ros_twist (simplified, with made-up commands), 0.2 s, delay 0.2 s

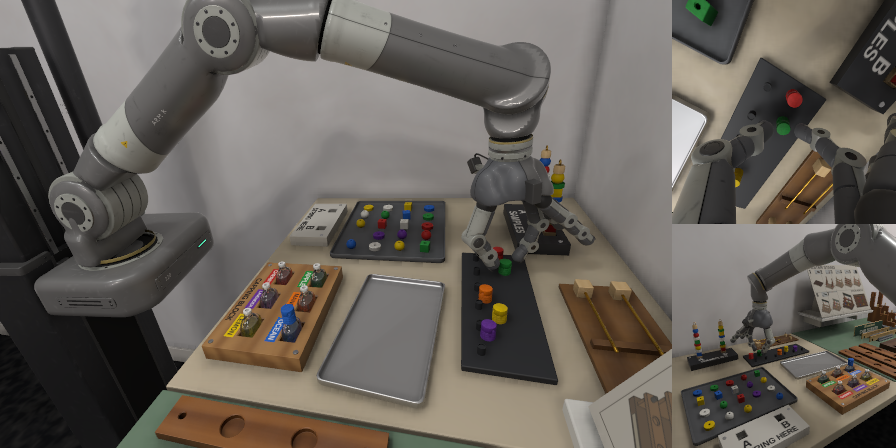R 766 50 48, 6 2 -100, 93 35 6, 27, tips 0 -26 176, 30 125 156, 0 24 178, -30 125 157. Base. Camera 606 -521 391, -20 88 -43, 98 17 -11

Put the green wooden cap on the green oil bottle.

twist: {linear: {x: 0.000, y: 0.000, z: 0.000}, angular: {x: 0.00, y: 0.00, z: 0.00}}
gripper: {position: 0.027}
thumb: {thumb_x: 0.000, thumb_y: 0.000, thumb_z: 0.000}
index: {index_x: 0.000, index_y: 0.000, index_z: 0.000}
middle: {middle_x: 0.000, middle_y: 0.000, middle_z: 0.000}
ring: {ring_x: 0.000, ring_y: 0.000, ring_z: 0.000}
cmd_vel: {linear: {x: 0.000, y: 0.000}, angular: {z: 0.00}}
